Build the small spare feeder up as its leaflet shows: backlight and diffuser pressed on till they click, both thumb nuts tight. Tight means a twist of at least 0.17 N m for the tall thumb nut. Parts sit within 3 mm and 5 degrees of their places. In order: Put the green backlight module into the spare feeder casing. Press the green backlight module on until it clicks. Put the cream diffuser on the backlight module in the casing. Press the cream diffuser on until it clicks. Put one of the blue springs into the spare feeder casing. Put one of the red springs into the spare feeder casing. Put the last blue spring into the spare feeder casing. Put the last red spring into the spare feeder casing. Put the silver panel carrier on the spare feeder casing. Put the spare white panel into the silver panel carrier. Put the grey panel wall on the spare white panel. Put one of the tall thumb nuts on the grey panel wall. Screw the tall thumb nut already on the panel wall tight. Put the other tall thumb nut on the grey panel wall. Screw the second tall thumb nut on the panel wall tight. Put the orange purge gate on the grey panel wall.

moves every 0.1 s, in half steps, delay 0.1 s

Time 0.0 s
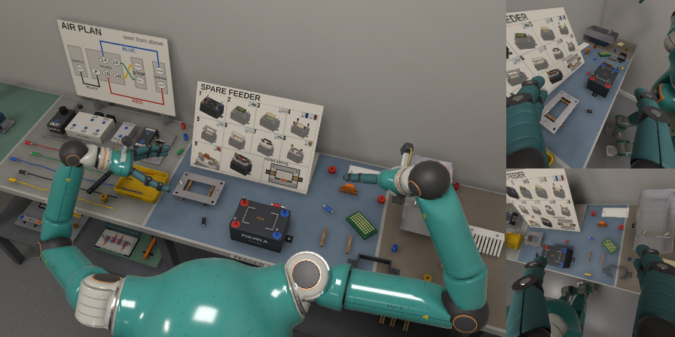C549 R570705414487580559597522492126t500425646i512574647m488574647e602719343 L434730451590542512516492402126t500575645i512426647m488426647e355767411

hold
R501494498e496490486 L501492498e497490497
R499478496502500501500e488468465 L501474496502500501500e492468491
R500460492e484444451 L499454496e490446484
R500448492504500501500e485432453 L499444496502500501500e491434481
R500444494e490428459 L499440496503500499500e494432479
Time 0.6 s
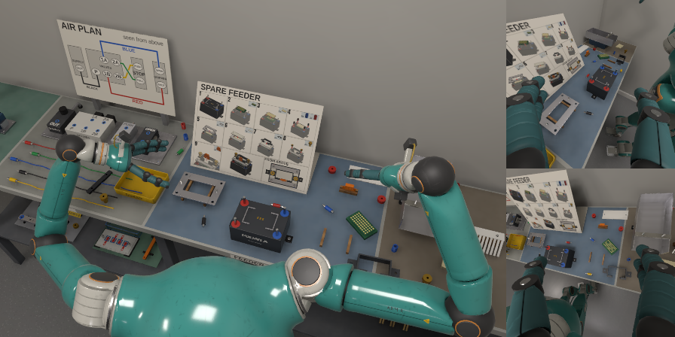C549 R570699412487579560597522492126t500425646i512574647m488574647e600712337 L434722450590542512516493402126t500575645i512426647m488426647e354761410

R501448496e492430464 L501448498502500501500e498438479
R500458500e496434467 L500458500e501444475
R499464502e498434468 L499464502e503448471
R500472506498500499500e499432470 L501476504498500499500e504454468
R500490513496500499500e499440477 L500498508494500498500e505470470
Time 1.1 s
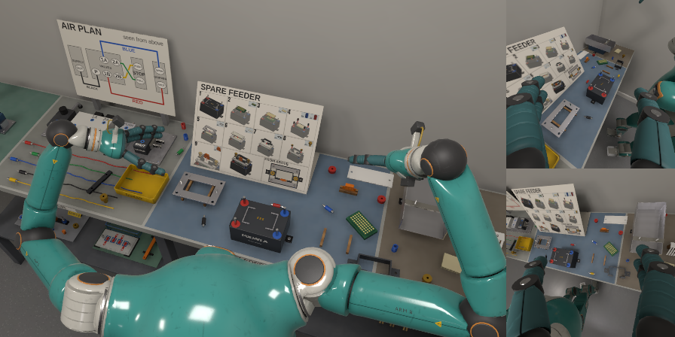C549 R570686412487578561597523492126t500425646i512574647m488574647e598694327 L434709449590542513516495401126t500575645i512426647m488426647e353743404

R500504513e496466486 L500512508
R500506508498500499500e497490497
R499500502
hold
hold
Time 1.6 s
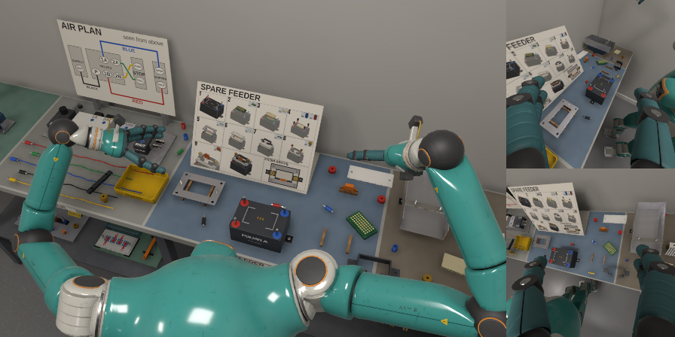C549 R570686414487580559597522492126t500425646i512574647m488574647e598685325 L434711451590542511516492402126t500575645i512426647m488426647e354741400

B499500496
B495499485
B489497469
L501498496 B484496454
B480496442
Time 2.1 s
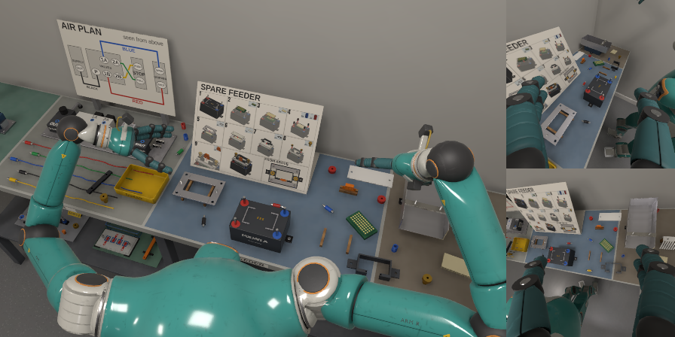C549 R577686402492580560596522484126t500425646i512574647m488574647e597685310 L445710450591542504508492401126t500575645i512426647m488426647e360740405

B477496434
B476496430
B477496430
B479496436
B481496446
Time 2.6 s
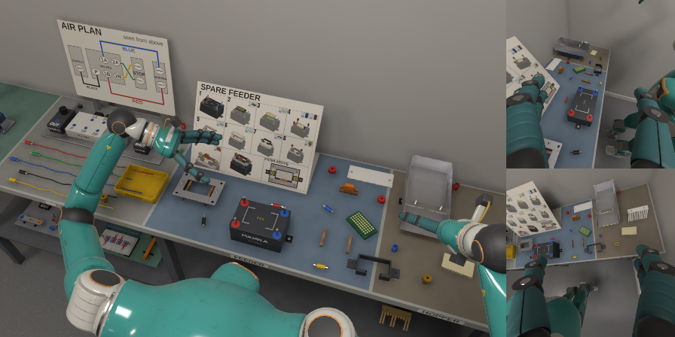C549 R589686364506580560590522462126t500425646i512574647m488574647e589685274 L471710441589542483485492401126t500575645i512426647m488426647e377740416

B486497458
B491498472
hold
hold
hold
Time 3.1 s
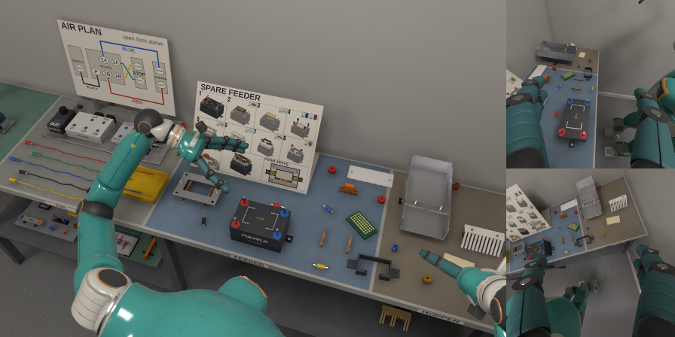C549 R592686345513579559585522452126t500425646i512574647m488574647e580685252 L484710435587542473474492404126t500575645i512426647m488426647e390740422

hold
hold
hold
hold
hold
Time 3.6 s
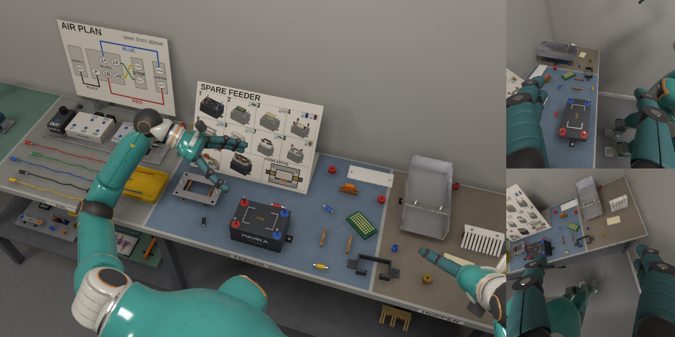C549 R592686345513580559585522452126t500425646i512574647m488574647e581685253 L483710435587542474474492404126t500575645i512426647m488426647e389740422

hold
R502500501
R505502506499502502500
R510506516497502501500e516498516
R516510524496504501500e526498525
R520514531495506503500e530496532
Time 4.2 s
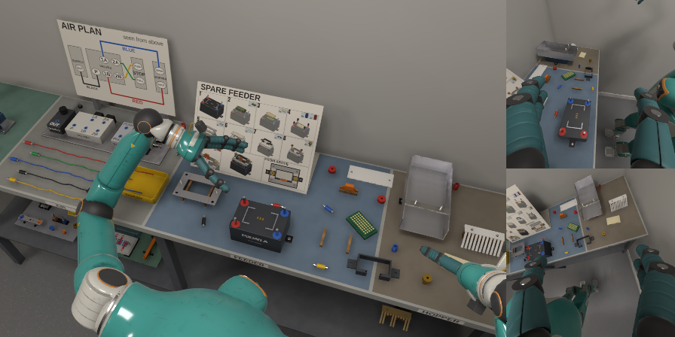C549 R594687348513580558585522451126t500425646i512574647m488574647e584685256 L483710435587542474474492404126t500575645i512426647m488426647e389740422

R523518539492508504500e535494540
R525524548492508504500e541494551
R526526556491510501500e543496557
R526530565491510501500e544496568
R525536573489512501500e545498577
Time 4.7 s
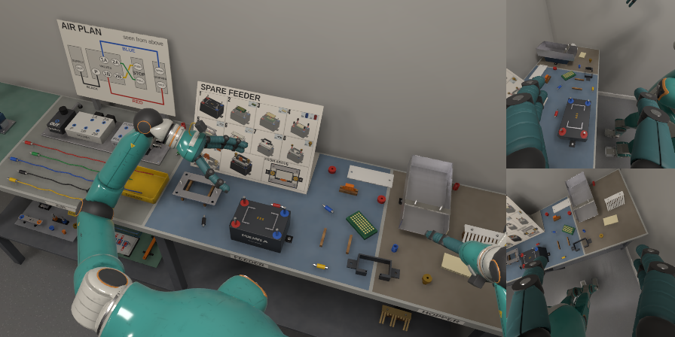C549 R600692358514584552580521444126t500425646i512574647m488574647e592684266 L483710435587542474474492404126t500575645i512426647m488426647e389740422

R522538578490514499500e543498585
R517546585489514496500
R511550592489514494500
R505550596490514493500e530504606
R499552596490514491500e521504607
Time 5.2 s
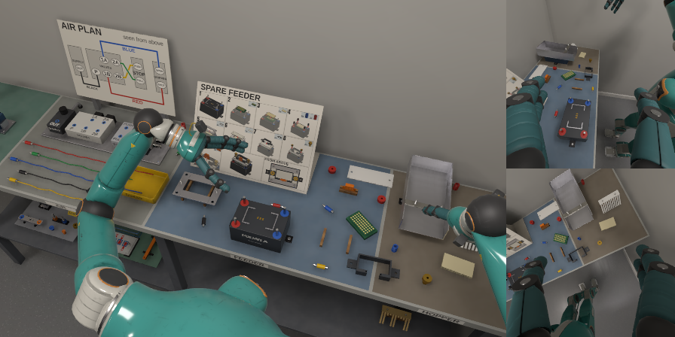C549 R605704380520589540573514433126t500425646i512574647m488574647e603684291 L483710435587542474474492404126t500575645i512426647m488426647e389740422

R490554598493514487500e512504609
R481558595494512486500
R475554593497512484500
R470554589498510485500
R462552587501508484500
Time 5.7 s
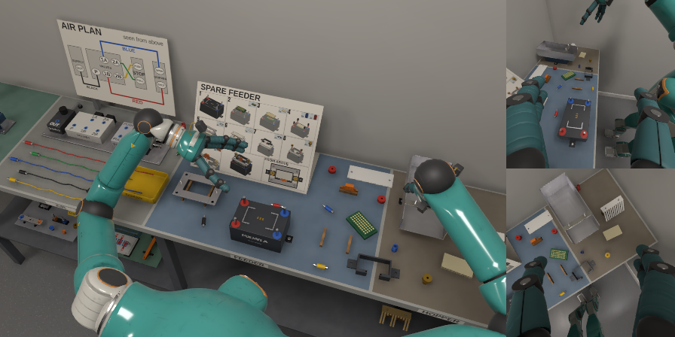C549 R602720408536588530564500423126t500425646i512574647m488574647e605687326 L483710435587542474474492404126t500575645i512426647m488426647e389740422

R456548580502508482500
R454544574503506482500
R452540567507504483500
R452536558507502483500
R454532553507502485500e466510563
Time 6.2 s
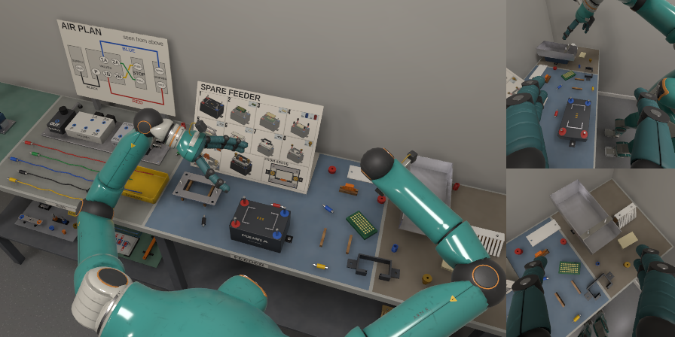C549 R590732429551581530559493419126t500425646i512574647m488574647e598693350 L483710435587542474474492404126t500575645i512426647m488426647e389740422

R457526545508500488500
R460522535507500490500
R466520527507500492500
R476514522506500494500
R483508514
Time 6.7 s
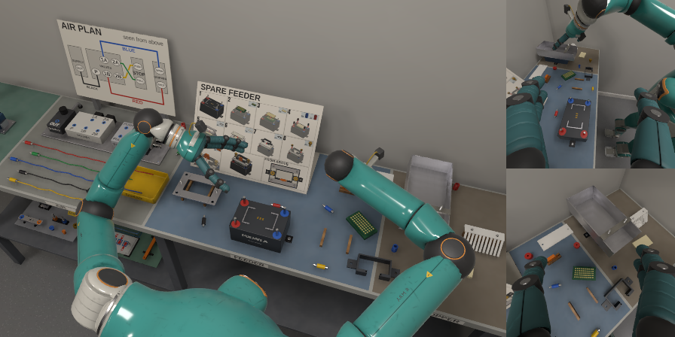C549 R581738438559574533557492418126t500425646i512574647m488574647e591695360 L483710435587542473474492404126t500575645i512426647m488426647e389740422

R492504506503498499500
hold
R500500500500500500500
hold
hold
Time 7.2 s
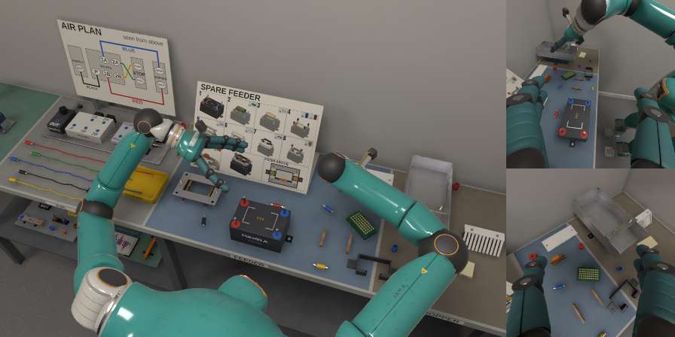C549 R578739440560572535557492418126t500425646i512574647m488574647e590695362 L483710435587542474474492404126t500575645i512426647m488426647e389740421

R498524499t500507500i500494500m500494500 L489514513501494503500
R497550497t500512500i500488500m500488500 L478528529503490505500
R495576496t500511500i500489500m500489500 L467540544504484508500
R494588498i500497500m500497500 L460548554503480509500
R492600498t500505502i500496501m500496501 L454556561505478512500
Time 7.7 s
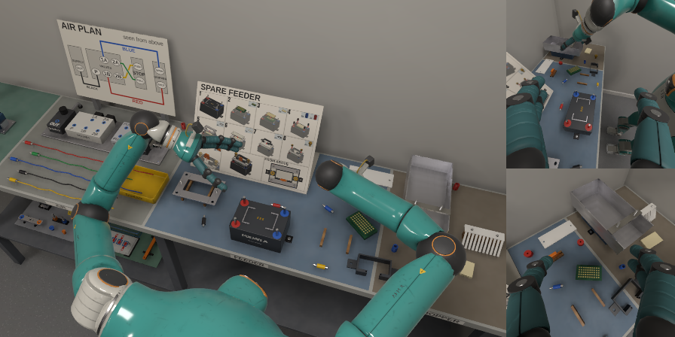C549 R578748440560572535557492418110t500436646i512563647m488563647e590700363 L479716441587545480481493402126t500575645i512426647m488426647e385741419

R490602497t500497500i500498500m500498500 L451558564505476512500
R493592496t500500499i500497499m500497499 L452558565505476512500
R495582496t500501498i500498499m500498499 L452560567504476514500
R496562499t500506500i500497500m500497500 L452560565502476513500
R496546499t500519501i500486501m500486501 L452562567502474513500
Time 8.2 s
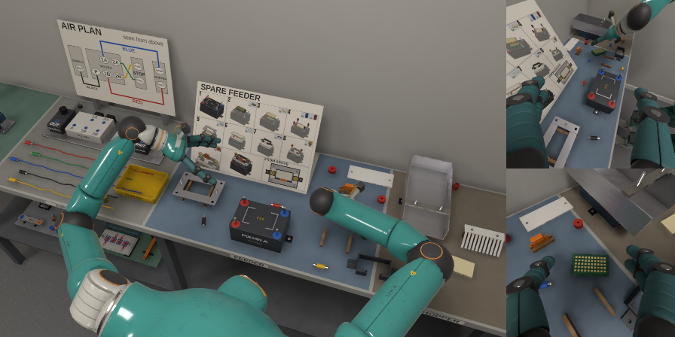C549 R576773439560572535557492418105t500438646i512559647m488559647e589714365 L466731459584555501503496400126t500575645i512426647m488426647e376743413

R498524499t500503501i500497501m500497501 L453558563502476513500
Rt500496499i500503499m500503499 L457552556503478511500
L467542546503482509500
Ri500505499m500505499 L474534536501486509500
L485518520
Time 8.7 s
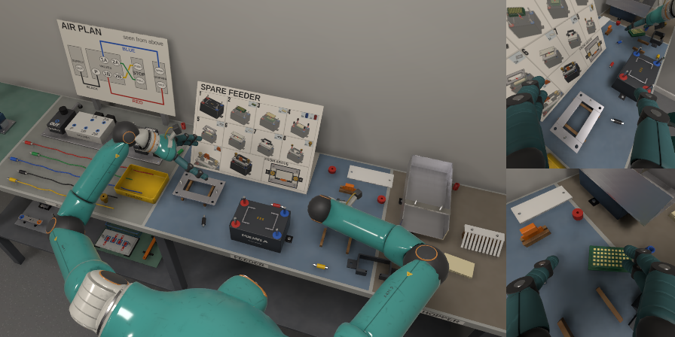C549 R575780439560572535557492418098t500441646i512557647m488557647e588717366 L454746475575563518524499403126t500575645i512426647m488426647e371744410

hold
hold
hold
R515500486
R529500474500502500500
R532500472
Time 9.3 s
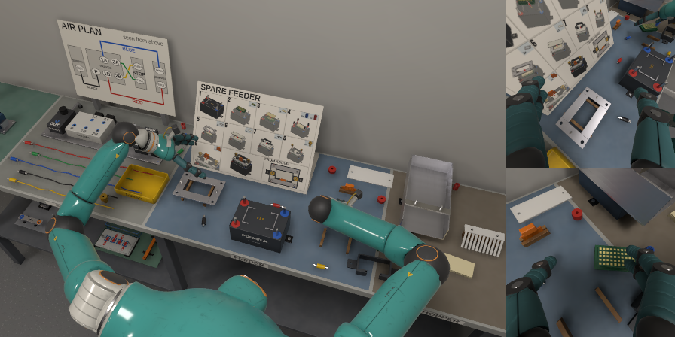C549 R577779438560572535557492418102t500440645i512559647m488559647e589717365 L452749478573565521527500404126t500575645i512426647m488426647e371744410

R526500477498502499500
R515500486
hold
hold
hold
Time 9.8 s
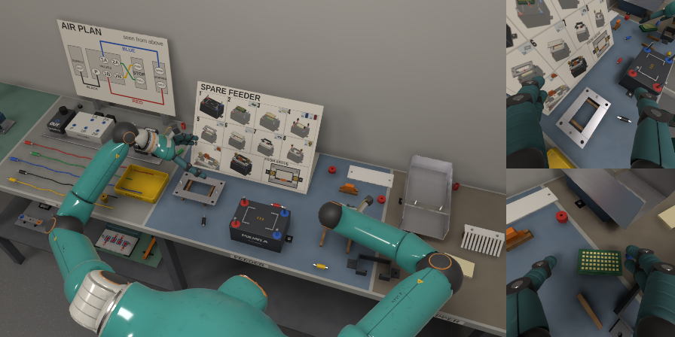C549 R582780433561572534556491418102t500440645i512559647m488559647e593716360 L452749478573565521527500404126t500575645i512426647m488426647e371744410

R502498501498502508500t500510500i500491500m500491500
R504496499493502515500t500514500i500488500m500488500
R509494497489504522500t500512500i500488500m500488500
R509492497485504527500i500488500m500488500
R511490497484504531500t500503500i500488500m500488500
R511490497483506533500t500503500i500488500m500488500
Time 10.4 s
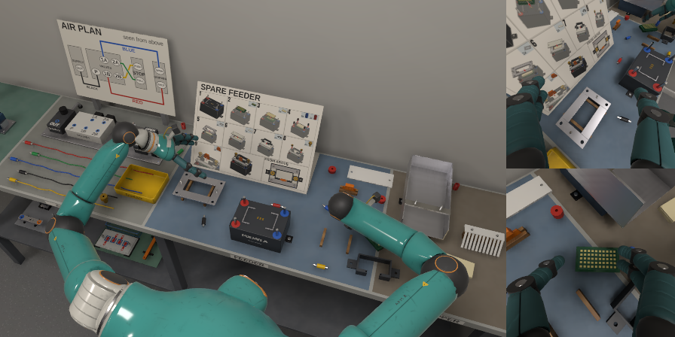C549 R584778432548584525555494417074t500453645i512544647m488544647e596713357 L452749478573565521527500404126t500575645i512426647m488426647e371744410

R513492498483506534500t500506500i500488500m500488500
R511494497483506534500t500508500i500488500m500488500
R512492495485506535500t500511500i500488500m500488500
R512492495485504533500t500512500i500488500m500488500
R511494497487504529500t500512500i500488500m500488500
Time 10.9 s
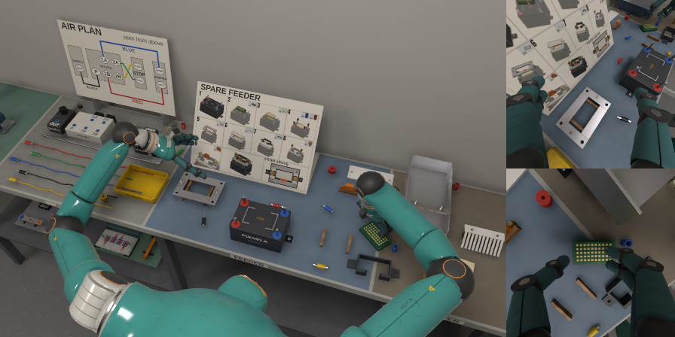C549 R586776431519598509552498415046t500463645i512526647m488526647e597713355 L452749478573565521527500404126t500575645i512426647m488426647e371744410

R509496499488504526500t500512500i500495500m500495500
R507496498490504520500t500512500i500495500m500495500
R505498497494502513500t500506500i500499500m500499500
Rt500506498i500492498m500492498
R502500501499500502500t500503500i500498500m500498500
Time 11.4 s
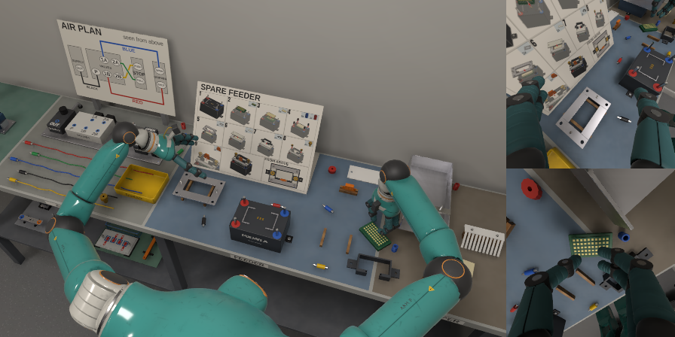C549 R588776430501600500550500413022t500479645i512518647m488518647e596714356 L452749478573565521527500404126t500575645i512426647m488426647e371744410

Rt500507498i500495498m500495498
Rt500516494i500489496m500489496
R500502500t500500501i500499500m500499500
R501516498t500505498i500496499m500496499
R501532498t500493504i500507503m500507503
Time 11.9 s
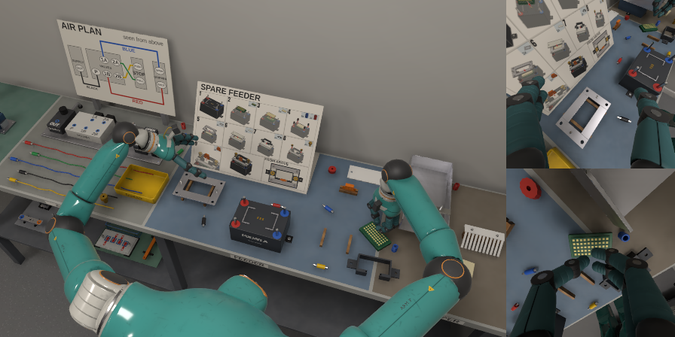C549 R588776430500600500550500413001t500490642i512508644m488508644e596714357 L452749478573565521527500404126t500575645i512426647m488426647e371744410

R500542500
R500544500
R500540500
R499528502t500499500
R496514507
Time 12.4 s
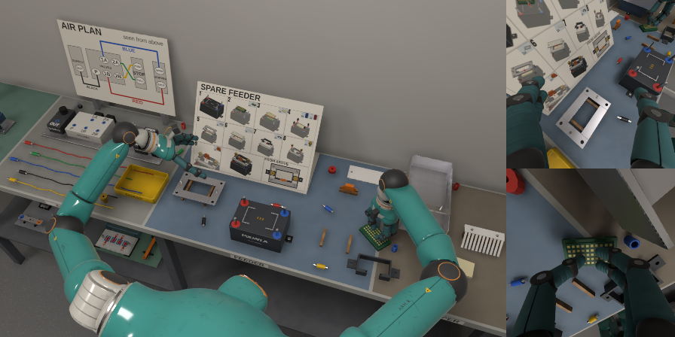C549 R588786430500600500550500413014t500484646i512515647m488515647e595719357 L452749478573565521527500404126t500575645i512426647m488426647e371744410

R491508514
R488508519
R486508523
R486508523
R488506519
